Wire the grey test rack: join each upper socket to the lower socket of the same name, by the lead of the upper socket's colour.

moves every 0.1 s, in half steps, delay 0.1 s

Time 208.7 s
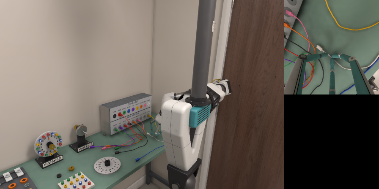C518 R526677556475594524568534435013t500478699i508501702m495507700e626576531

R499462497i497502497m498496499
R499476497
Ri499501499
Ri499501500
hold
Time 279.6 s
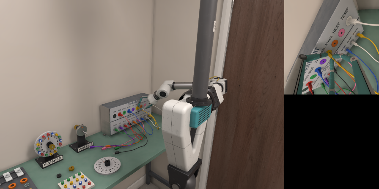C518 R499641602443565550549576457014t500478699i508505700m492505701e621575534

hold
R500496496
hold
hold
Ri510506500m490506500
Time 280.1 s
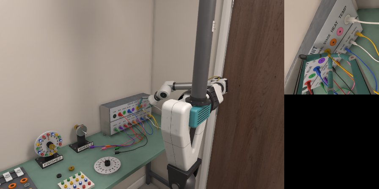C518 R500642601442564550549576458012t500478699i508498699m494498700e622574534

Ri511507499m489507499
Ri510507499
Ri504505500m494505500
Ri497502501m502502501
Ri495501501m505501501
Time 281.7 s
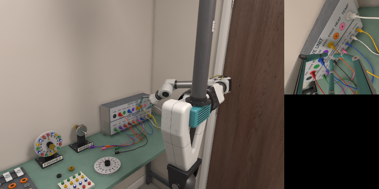C518 R499637590440564548550577460020t500478699i512507699m488506699e627572531

R393510374499454497500
R383518380498450499500e438530535
R379524385498450499500e425534538
R375528390500450500500e412540539
R372534391501450498500e401544538
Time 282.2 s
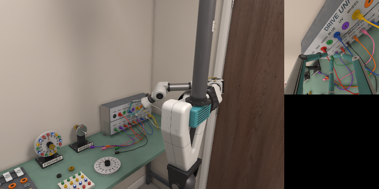C518 R475640562429565526561576478020t500478699i512507699m488506699e612579539

R371538392501450498500e394548535
R373542393499450497500e387550530
R374550396499450497500e382554523
R377560399500450500500
R383574405500454500500
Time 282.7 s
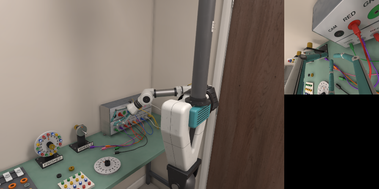C518 R450649540426567500567574500020t500478699i512507699m488506699e589589545

R393586411500460500500
R416590429500472500500
R443586447
R469572468502492501500
R484554482
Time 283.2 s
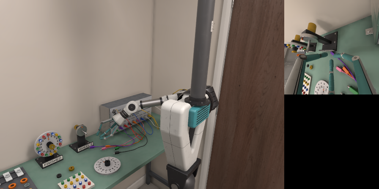C518 R432664525428567484566574514020t500478699i512507699m488506699e572600544

R493532490
hold
hold
hold
hold
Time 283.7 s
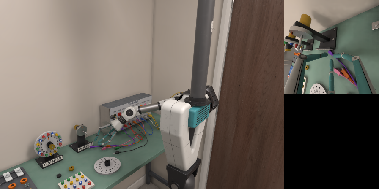C518 R430672523428567483565574516020t500478699i511507699m488506699e569604542

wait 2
R492504494500506500500
R483512490499510502500
R477520487499512502500
R477524487500512500500
R483524490
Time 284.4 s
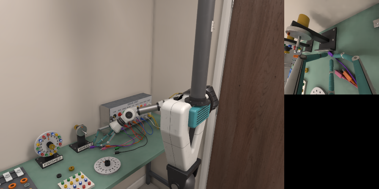C518 R427675523427567487566575512020t500478699i511507699m488506699e566605542

R485522493
R487518494500502500500
R489512495
hold
Rm501501500
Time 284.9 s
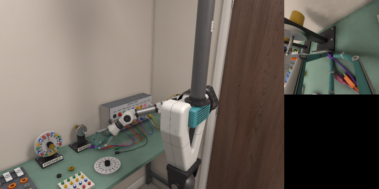C518 R425678522426567488566575510019t500478699i511506699m488506699e563606541

Ri501501501
R500500496i501502502m500503501
Ri502503502m500504501
Ri502504502m500505501
Ri491498499m510498499
Ri489497498m511498499
Ri487497497m511497498
Ri485496495m512495496
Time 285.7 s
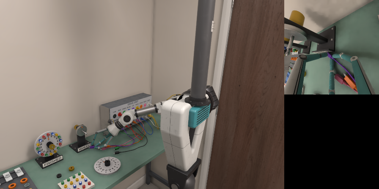C518 R425678522426567488566575510013t500478699i508504700m493504700e563607541

Ri484497494m515494494
Ri483497494
hold
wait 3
R505480494i492499496m509499496
R511460490i489499494m513498495e513476510
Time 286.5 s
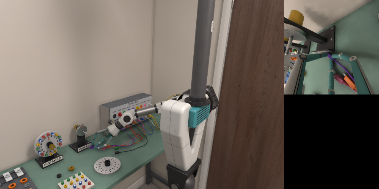C518 R425679522426567488566574510012t500478699i507502700m492502700e563606541

R524432487i486499493m516497493
R535412485i482498492m520496492
R556392493i478498491m523496490
R575378504500504500500i476498491m525496490
R593380518500514500500
